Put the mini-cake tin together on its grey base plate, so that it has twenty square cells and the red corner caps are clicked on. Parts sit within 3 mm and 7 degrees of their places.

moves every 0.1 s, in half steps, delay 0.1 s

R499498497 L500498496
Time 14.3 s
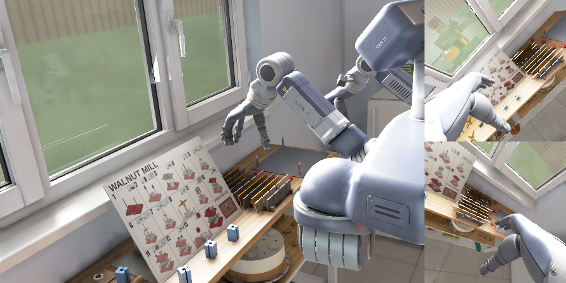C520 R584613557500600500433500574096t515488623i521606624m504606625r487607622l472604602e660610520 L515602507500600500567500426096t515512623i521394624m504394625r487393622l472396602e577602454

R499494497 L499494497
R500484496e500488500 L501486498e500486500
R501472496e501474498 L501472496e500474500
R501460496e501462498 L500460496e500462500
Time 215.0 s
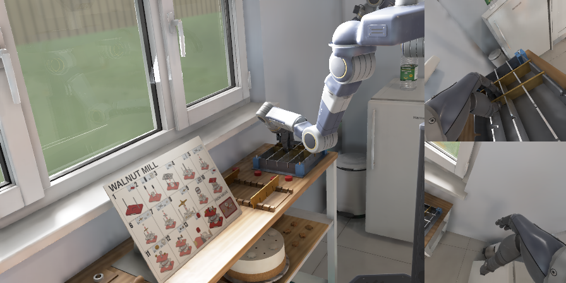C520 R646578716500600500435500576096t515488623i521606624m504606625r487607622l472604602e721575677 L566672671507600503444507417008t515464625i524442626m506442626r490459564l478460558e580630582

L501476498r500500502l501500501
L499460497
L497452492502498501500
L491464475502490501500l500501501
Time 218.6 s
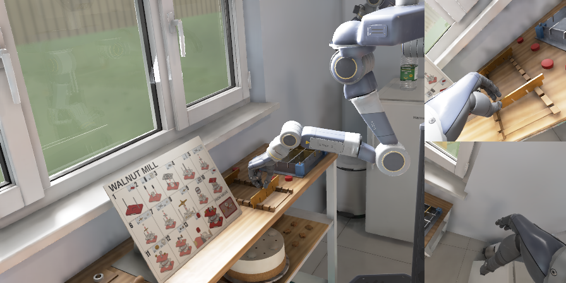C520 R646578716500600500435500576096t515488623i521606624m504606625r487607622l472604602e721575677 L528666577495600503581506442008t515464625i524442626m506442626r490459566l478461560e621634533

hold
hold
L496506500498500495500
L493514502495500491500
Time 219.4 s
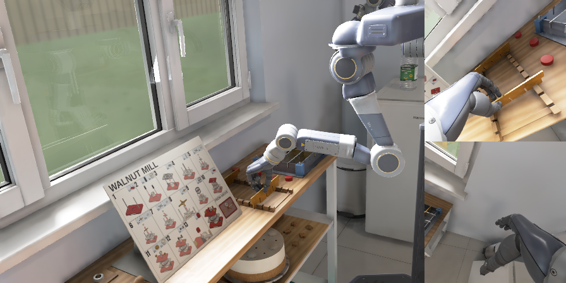C520 R646578716500600500435500576096t515488623i521606624m504606625r487607622l472604602e721575677 L527671578500600500582500442008t515464625i524442626m506442626r490459566l478461560e618635535

L501506498
hold
hold
Lt500495500i500506500m500505500
L499500497t500494500i500507500m500506500
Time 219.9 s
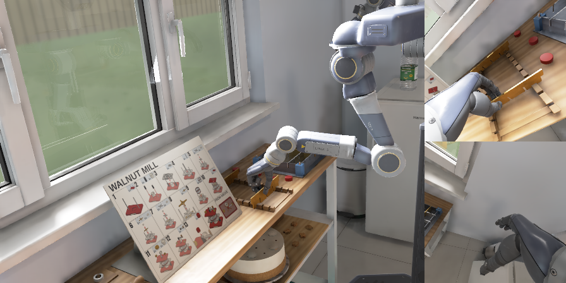C520 R646578716500600500435500576096t515488623i521606624m504606625r487607622l472604602e721575677 L527672578500600500581500442008t515464625i524442626m506442626r490459566l478461560e618635534

Li500507499m500506499
Lt500497499i500503499m500501499
Lt500493497i499504498m499502498r500500498l500500499
Lt501489496i498505498m499503498r500500497l501500497
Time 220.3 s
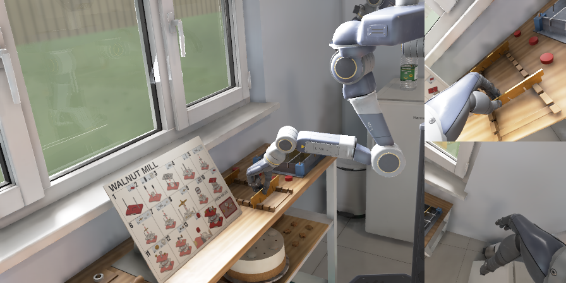C520 R646578716500600500435500576096t515488623i521606624m504606625r487607622l472604602e721575677 L527672577500600500581500442000t515462625i524447626m507446626r490459566l478461560e618635535

hold
Li499506498m500505498r500500497l501499497
Lr500500497l501499497
hold
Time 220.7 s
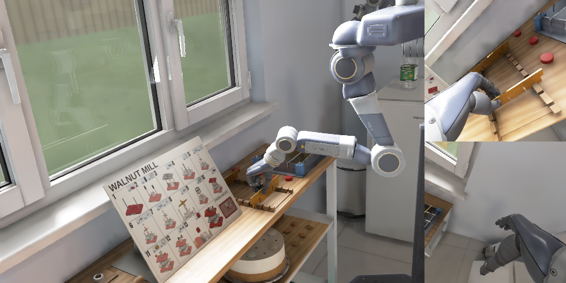C520 R646578716500600500435500576096t515488623i521606624m504606625r487607622l472604602e721575677 L527672577500600500581500442000t515460624i524446626m506446625r490459563l479461557e618635535

Lr500500497l500500498
L501498498l500500498
L501490498r500500497l500500498
L500480500
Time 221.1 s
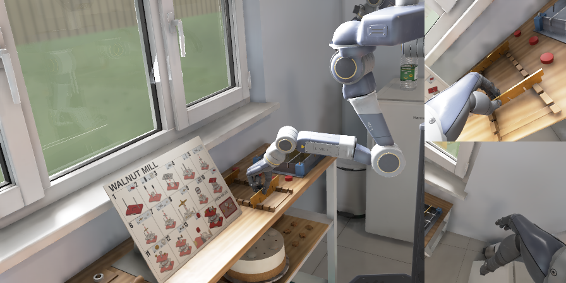C520 R646578716500600500435500576096t515488623i521606624m504606625r487607622l472604602e721575677 L527672577500600500581500442000t515460624i524447626m506446625r491459560l479460554e618635535

L500462500r499499498l500499498
L502448505500504500500
L509442521501512498500
L515444538501522498500i498506498r500499499l500499499
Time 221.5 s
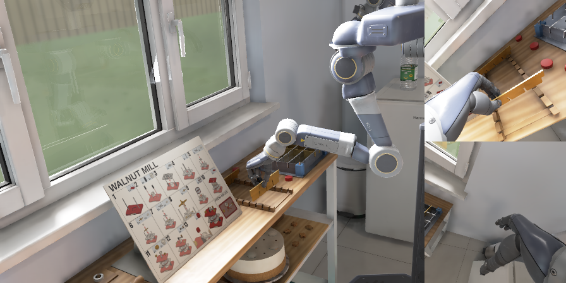C520 R646578716500600500435500576096t515488623i521606624m504606625r487607622l472604602e721575677 L527665578500600500581500441000t515460624i524447626m506446625r490459558l479459552e616636536

L520458553501530498500
L525474561503536499500
L526486564503538499500r500499499
L526496564501536498500
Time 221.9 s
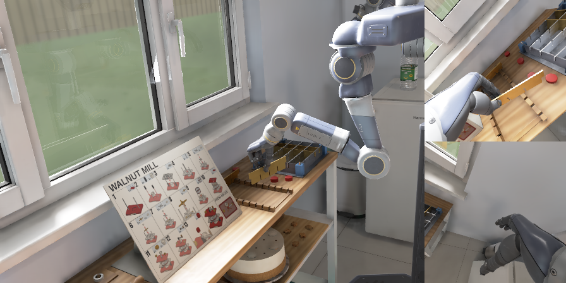C520 R646578716500600500435500576096t515488623i521606624m504606625r487607622l472604602e721575677 L532655590501600500566500425000t515460625i524447626m506446625r490458557l478458551e609638540

L526498566503536499500
L526500566503538499500
L526498566503536499500
L526498566503536499500
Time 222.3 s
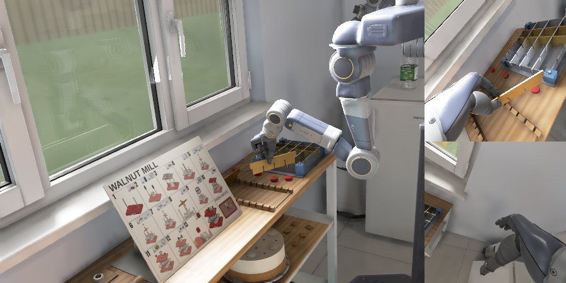C520 R646578716500600500435500576096t515488623i521606624m504606625r487607622l472604602e721575677 L537655605502600501542500409000t515460625i524447626m506446625r490457556l478458551e603639545

L525500563501538498500
L526500564501538498500
L526498566503536499500
L526498566503536499500
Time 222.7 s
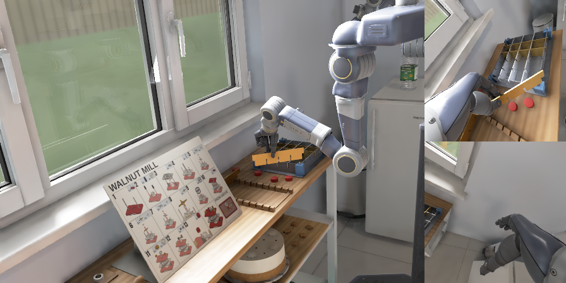C520 R646578716500600500435500576096t515488623i521606624m504606625r487607622l472604602e721575677 L543655620503600500514500401000t515460625i524447626m506446625r490457556l478458551e595640552

L526498564503536499500
L525498563503536499500
L526498564503536497500
L526498564501536496500
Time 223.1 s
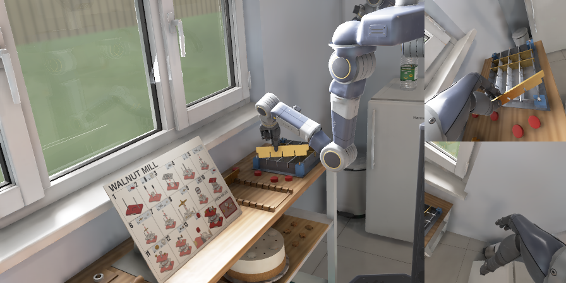C520 R646578716500600500435500576096t515488623i521606624m504606625r487607622l472604602e721575677 L549655635504600501486501401000t515460625i524447626m506446625r490457556l478458551e588638561

L524502565503536499500m500503499
L524506565503536499500
L525516561503536499500
L523522556503532499500
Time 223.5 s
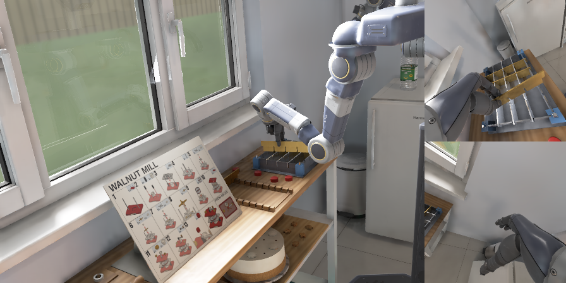C520 R646578716500600500435500576096t515488623i521606624m504606625r487607622l472604602e721575677 L555656650506600500459502409000t515460624i524447626m507446625r490457556l478458551e581635572

L516514541503524499500
L509502525502516501500
L505498510
hold
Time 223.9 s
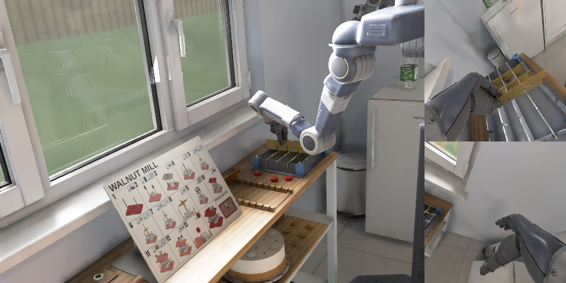C520 R646578716500600500435500576096t515488623i521606624m504606625r487607622l472604602e721575677 L559659660506600499442503419000t515460624i524447626m507446626r490457556l478458551e577631580

hold
hold
L499500497503498499500
L500504496505498498500
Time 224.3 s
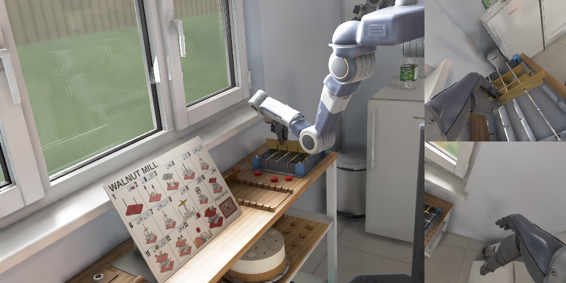C520 R646578716500600500435500576096t515488623i521606624m504606625r487607622l472604602e721575677 L559659661506600500442503419000t515460624i524447626m507446626r490457556l478458551e577630580

L500506496508496497500
L500506496510494497500
L500506496507496498500
L501508496
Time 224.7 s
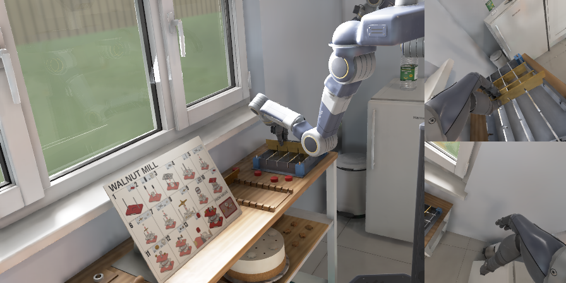C520 R646578716500600500435500576096t515488623i521606624m504606625r487607622l472604602e721575677 L559660661508600505444509417000t515460624i524447626m507446626r490457556l478458551e579632578

L501512498
L501516498
L499518497
L500520496
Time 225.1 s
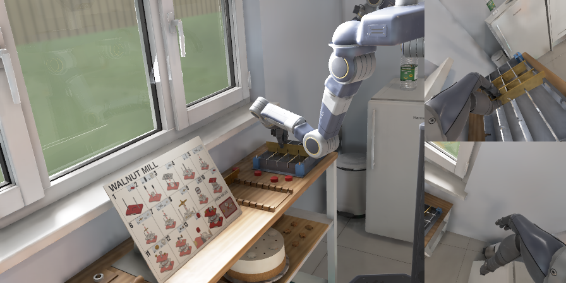C520 R646578716500600500435500576096t515488623i521606624m504606625r487607622l472604602e721575677 L559663661508599506445510417000t515460624i524447626m507446626r490457556l478458551e579633577

L500520496
L501520498
L501514498
L501508498
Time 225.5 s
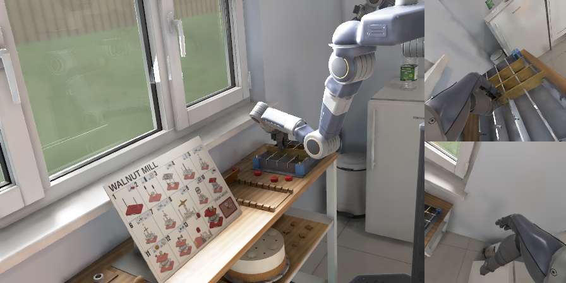C520 R646578716500600500435500576096t515488623i521606624m504606625r487607622l472604602e721575677 L559668661508599506445510417000t515460624i524447626m507446626r490457556l478458551e580633576

hold
hold
hold
hold
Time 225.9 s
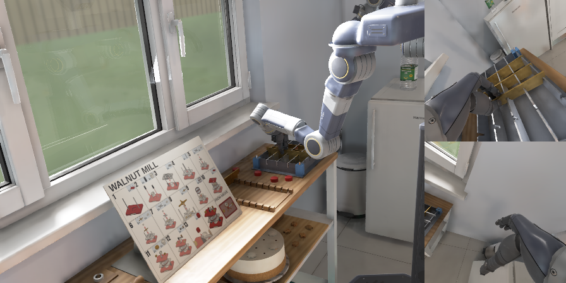C520 R646578716500600500435500576096t515488623i521606624m504606625r487607622l472604602e721575677 L559669661508599506445510417000t515460624i524447626m507446626r490457556l478458551e580633576

hold
L499496497
hold
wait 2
L499506497
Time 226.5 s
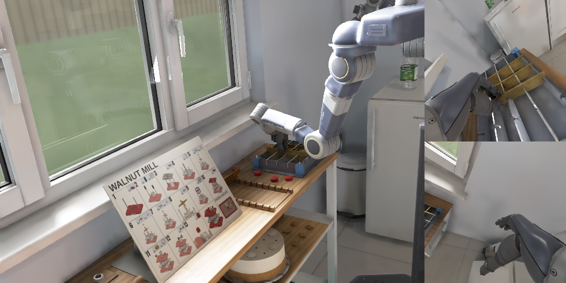C520 R646578716500600500435500576096t515488623i521606624m504606625r487607622l472604602e721575677 L559669661508599506445510417000t515460624i524447626m507446626r490457556l478458551e580633576

L499512497
L501514496
L501514496
hold
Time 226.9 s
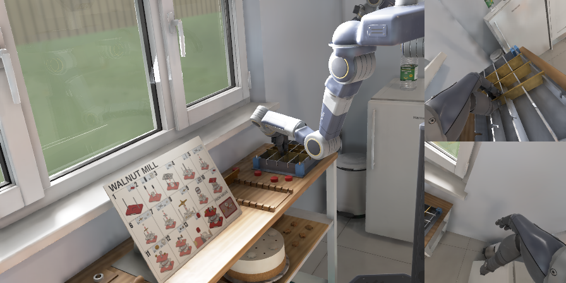C520 R646578716500600500435500576096t515488623i521606624m504606625r487607622l472604602e721575677 L559672661508599506445510417000t515460624i524447626m507446626r490457556l478458551e580633575

L499502497
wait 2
Lt501495498i499503499m500502499
Lt499500500i500501500m500501500
Lt500502500i500498500m500498500
Lt500503500i500497500m500497500
Lt500504500i500495500m500496500
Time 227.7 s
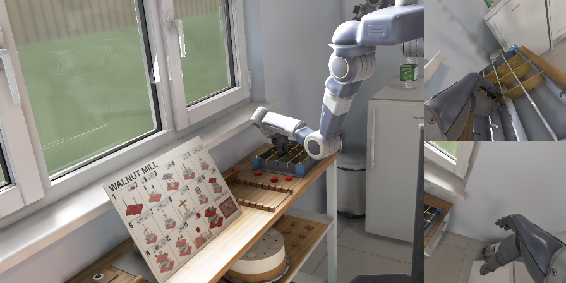C520 R646578716500600500435500576096t515488623i521606624m504606625r487607622l472604602e721575677 L559673661508599506445510417002t515462625i524446626m507445626r490457556l478458551e580633575

Li500497500m500497500
Lt500501500i500497500r500502503l500501501
Lr500502506l500502505
Li500500499r500502506l500501504
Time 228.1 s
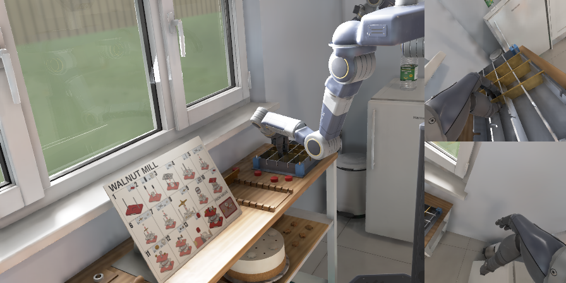C520 R646578716500600500435500576096t515488623i521606624m504606625r487607622l472604602e721575677 L559673661508599506445510417009t515465625i524442626m507441626r490459557l478459551e580633575

Lr500500503l501501506
Lr500500502
Lm499501500r500500502l501501504
Ll500500502
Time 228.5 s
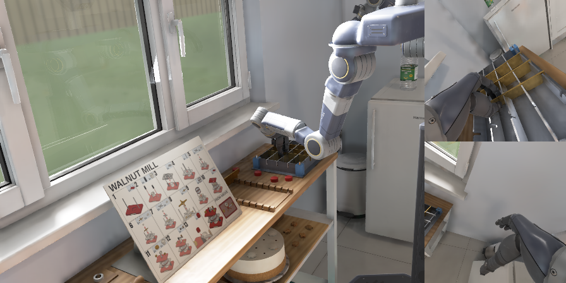C520 R646578716500600500435500576096t515488623i521606624m504606625r487607622l472604602e721575677 L559673661508599506445510417008t515465625i524442625m507441626r490460563l479461558e580633575

L501492498r500500502
L501482498r500500502l500500501e506498507
L499468497
L499454497
L491456490502494501500
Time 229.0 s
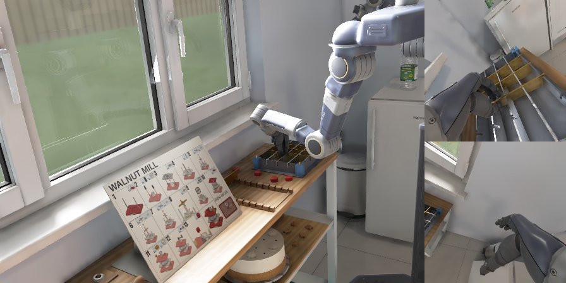C520 R646578716500600500435500576096t515488623i521606624m504606625r487607622l472604602e721575677 L559669661508599506445510417008t515465625i524442625m506442626r490460565l479461560e581633576

L480472479502486501500
L466488467500478500500
L454496458500470500500
L446498451502464501500
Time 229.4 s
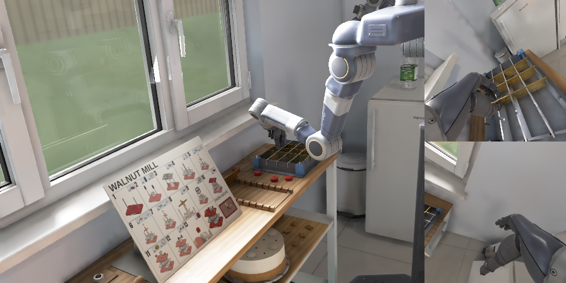C520 R646578716500600500435500576096t515488623i521606624m504606625r487607622l472604602e721575677 L554662657506599508453510412008t515465625i524442625m506442626r490460566l479461560e581634574

L443500448502462501500
L443500448502464501500
L444500450502464501500
L442500450501462503500
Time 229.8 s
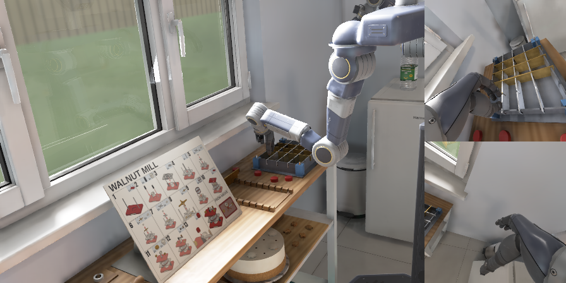C520 R646578716500600500435500576096t515488623i521606624m504606625r487607622l472604602e721575677 L542662646504599511479511403008t515465625i524442625m506442626r490460566l479461560e585637566

L442500450501462503500
L442498450502462501500
L444500450502464501500
L444500450501464503500
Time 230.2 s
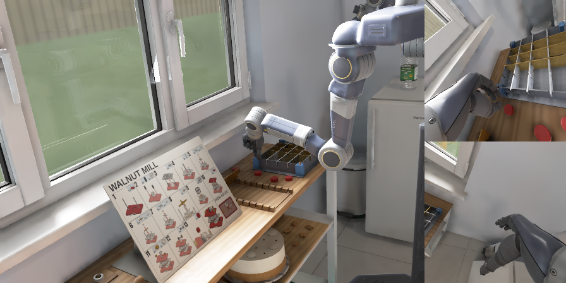C520 R646578716500600500435500576096t515488623i521606624m504606625r487607622l472604602e721575677 L529662635499599512509512401008t515465625i524442625m506442626r490460566l479461560e588638561

L444500450501462503500
L442498450504462501500
L444500450502464501500
L444500450501464503500
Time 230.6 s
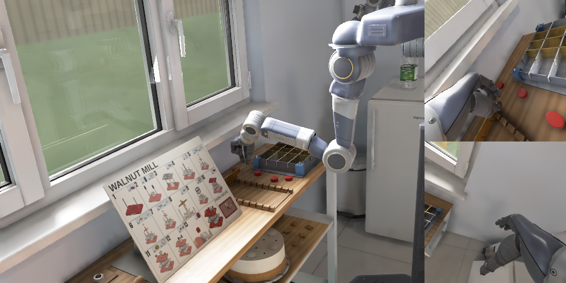C520 R646578716500600500435500576096t515488623i521606624m504606625r487607622l472604602e721575677 L516662625495599513536514408008t515465625i524442625m506442626r490460566l479461560e590639558

L444498450501462503500
L444500450502462501500
L444500450502462501500
L445500453502464501500
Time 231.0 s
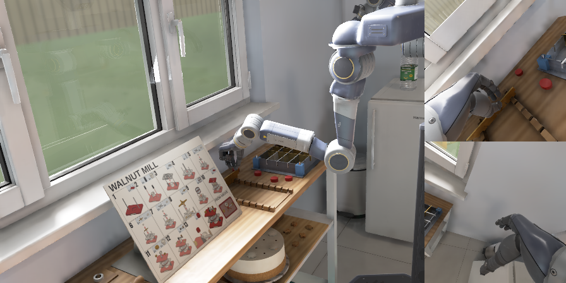C520 R646578716500600500435500576096t515488623i521606624m504606625r487607622l472604602e721575677 L503663614490599512561516422008t515465625i524442625m506442626r490460566l479461560e590639558

L448500456501466503500
L459506462501472503500
L475518475502484501500
L488520487500492500500
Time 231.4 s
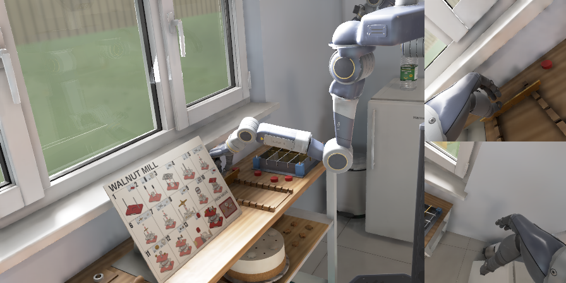C520 R646578716500600500435500576096t515488623i521606624m504606625r487607622l472604602e721575677 L492663605487599510578517440008t515465625i524442625m506442626r490460566l479461560e588639559

L496510494
L501502498
hold
hold
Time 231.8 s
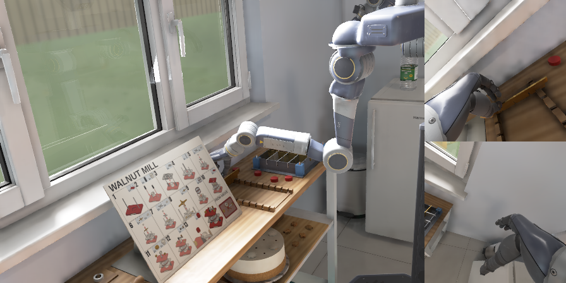C520 R646578716500600500435500576096t515488623i521606624m504606625r487607622l472604602e721575677 L491666603486599510580517443008t515465625i524442625m506442626r490460566l479461560e588639559

hold
L503502497
L504506495
L504512495
L504518495
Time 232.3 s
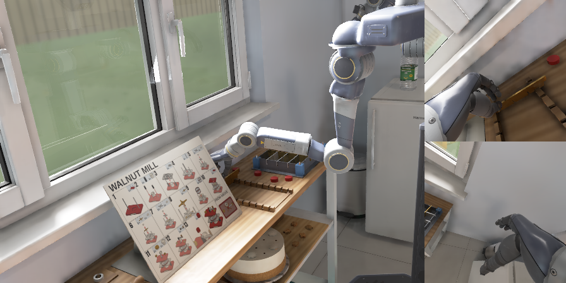C520 R646578716500600500435500576096t515488623i521606624m504606625r487607622l472604602e721575677 L491667603486599510580517443008t515465625i524442625m506442626r490460566l479461560e589639559

L503520497
L503520499
L501516498
L501510498
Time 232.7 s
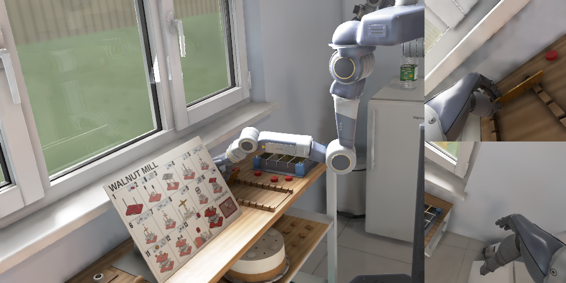C520 R646578716500600500435500576096t515488623i521606624m504606625r487607622l472604602e721575677 L492671603486599510580517443008t515465625i524442625m506442626r490460566l479461560e590639557

hold
hold
Lt500495500i500504500m500505500
Lm500506500
Lt500495500i500505500m500506499
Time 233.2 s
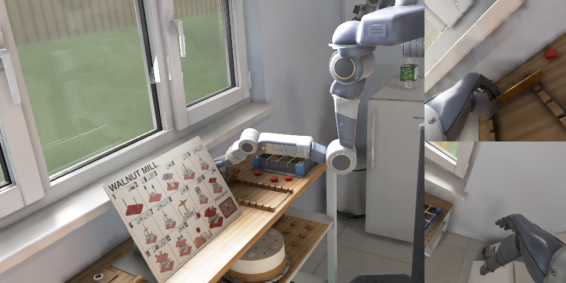C520 R646578716500600500435500576096t515488623i521606624m504606625r487607622l472604602e721575677 L492672603486599510580517443006t515464625i524443625m506443626r490460566l479461560e591639557

Lt500495500i500504500m500501499
Lt500495498i499502499m500503498l500500499
Lt501491496i498503498m500505497r500500497l500500497
Lt501491496i498504498m500506497l501500497
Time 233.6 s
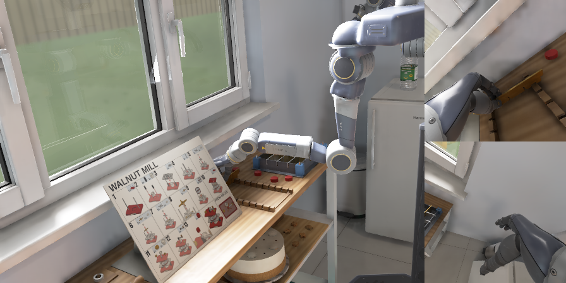C520 R646578716500600500435500576096t515488623i521606624m504606625r487607622l472604602e721575677 L492672603486599510580517443000t515460625i525446626m506445626r490460566l479461560e591639557

Lt501490496i499505498m500507497r500500497
Lt501491497r500500497l501499497
hold
Lr500500497
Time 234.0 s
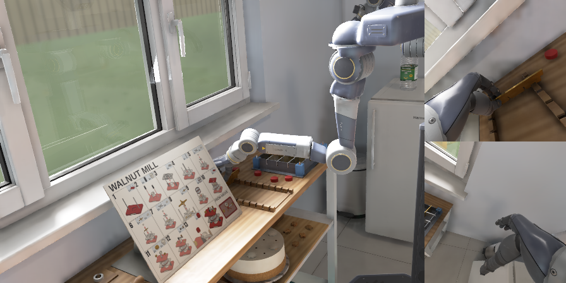C520 R646578716500600500435500576096t515488623i521606624m504606625r487607622l472604602e721575677 L492672603486599510580517443000t515460624i524446625m507446626r490460562l479460556e591639557

Lt501490497r500500497l500500498
L501492498
L501480498
L501462498r500499498l500499498
L501450498
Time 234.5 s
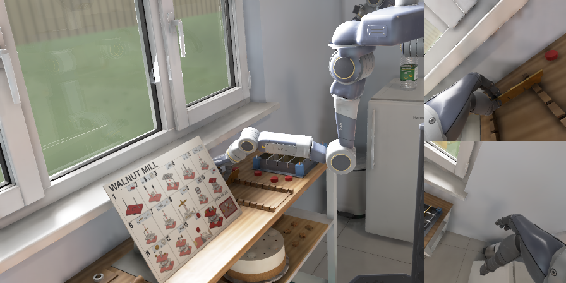C520 R646578716500600500435500576096t515488623i521606624m504606625r487607622l472604602e721575677 L492670603486599510580517443000t515460624i524446625m507446626r490460558l479460553e590639557

L506446502500504500500
L513450510500510500500m499505498r499499499l500499499
L527466519500520500500
L537482527499530497500
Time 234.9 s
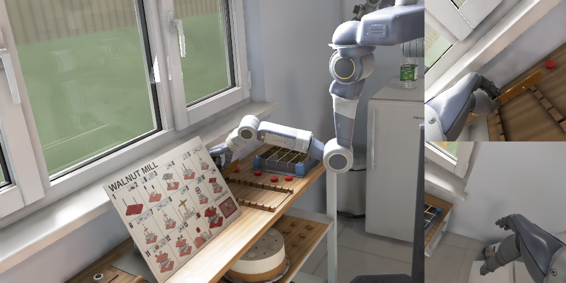C520 R646578716500600500435500576096t515488623i521606624m504606625r487607622l472604602e721575677 L493659604486599510578517440000t516460624i524446625m507447625r490459557l479459551e588639559

L543492532499534497500r500498499
L544496535499536497500
L548500536499536497500
L546500535499536497500
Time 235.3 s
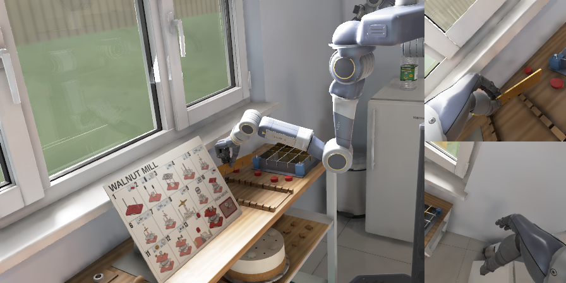C520 R646578716500600500435500576096t515488623i521606624m504606625r487607622l472604602e721575677 L502657611490599512561515422000t515460624i524446625m506447626r490457556l478458551e588639559

L546500535499536497500
L546498535499536497500
L546498535501534498500
L546498537501534498500
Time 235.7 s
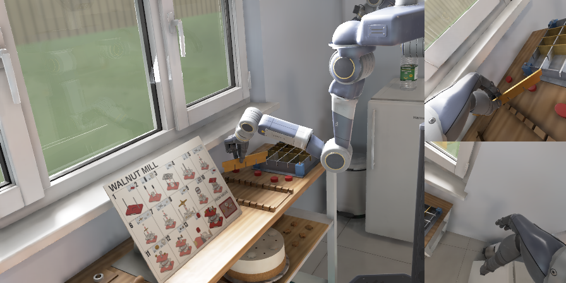C520 R646578716500600500435500576096t515488623i521606624m504606625r487607622l472604602e721575677 L513657620495599512538513408000t516460624i524446625m506447626r490457556l478458551e587639560

L546500535498536499500
L546500535498536499500
L546498535499536497500
L546498535499536497500
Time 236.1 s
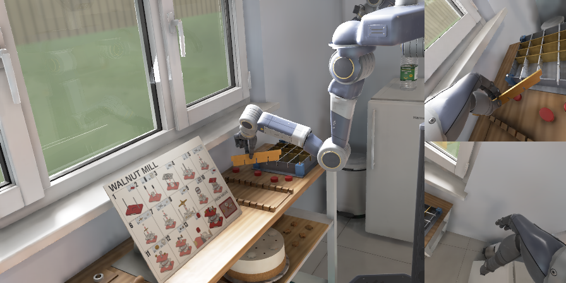C520 R646578716500600500435500576096t515488623i521606624m504606625r487607622l472604602e721575677 L523657628499599512512512401000t515460624i524446625m506447626r490457556l478458551e586638561

L546498535499536497500e488492525
L546498535499536497500
L546498537499534497500
L546498535499534497500
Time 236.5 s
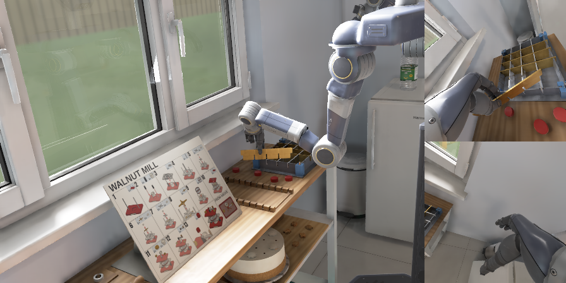C520 R646578716500600500435500576096t515488623i521606624m504606625r487607622l472604602e721575677 L534657637504599510484511402000t516460624i524446625m506447626r490457556l478458551e583637566

L546498535499536497500
L544500535499536497500
L544506535499534497500
L541510531500530500500
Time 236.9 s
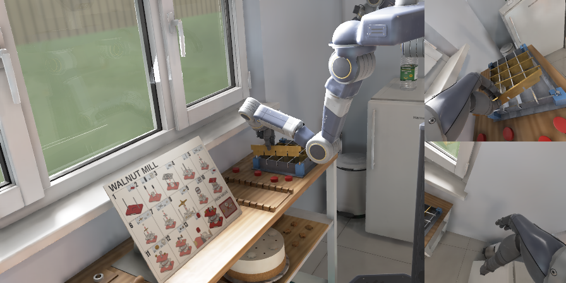C520 R646578716500600500435500576096t515488623i521606624m504606625r487607622l472604602e721575677 L544657645508599507458510410000t515460624i524446625m506447626r490457556l478458551e579634572

L530506522500522500500
L519500512501514498500
L509498506501506498500
L503500499500502500500
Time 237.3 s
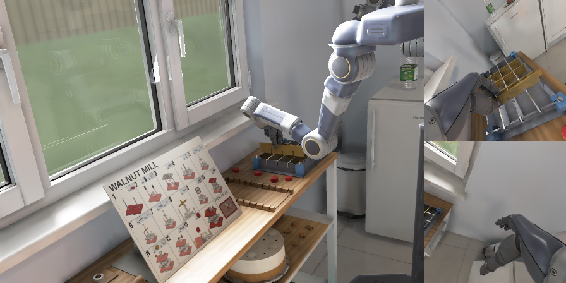C520 R646578716500600500435500576096t515488623i521606624m504606625r487607622l472604602e721575677 L552659651510599505443510419000t516460624i524446625m506447626r490457556l478458551e578633575

hold
hold
L499500497500500500500
L499502497497502501500
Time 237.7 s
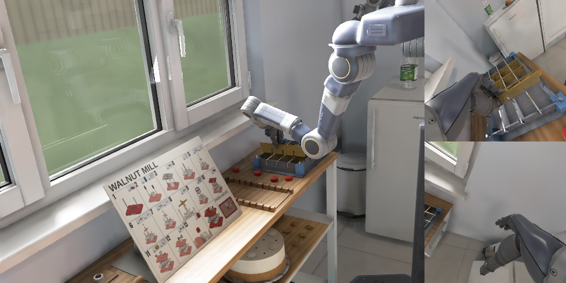C520 R646578716500600500435500576096t515488623i521606624m504606625r487607622l472604602e721575677 L552659651510599505442510419000t516460624i524446625m506447626r490457556l478458551e578632576

L499506497497504503500
L499506497499506504500
L499506497499504504500
L499508497
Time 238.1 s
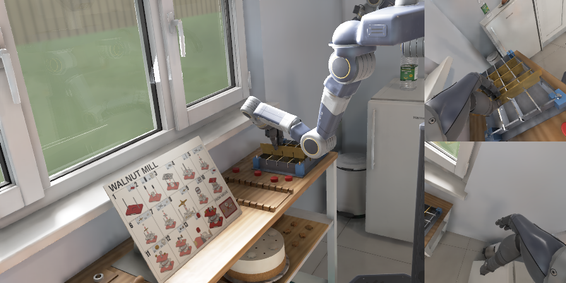C520 R646578716500600500435500576096t515488623i521606624m504606625r487607622l472604602e721575677 L552661651508600503439507421000t516460624i524446625m506447626r490457556l478458551e577632576

L501512498
L501514498
L501518498
L501520498
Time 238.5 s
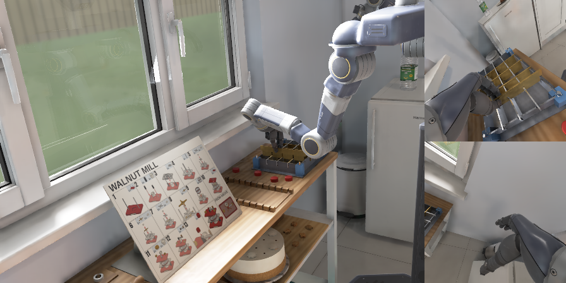C520 R646578716500600500435500576096t515488623i521606624m504606625r487607622l472604602e721575677 L552664651507600502439506421000t516460624i524446625m506447626r490457556l478458551e577632576

L500520496
L500518496
L499514497
L501508498
